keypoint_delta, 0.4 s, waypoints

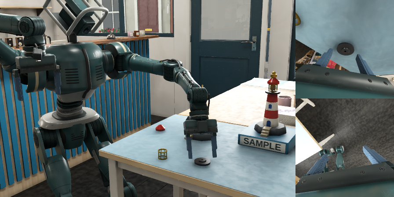R -351 223 1015, 0 100 0, -80 0 -59, 110. L 177 465 1057, 2 91 -42, 100 0 6, 74. Base. Camera 497, -1 24 97, 100 3 0

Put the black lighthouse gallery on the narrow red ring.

R500500500 L500515499501499501501499501 B500500500
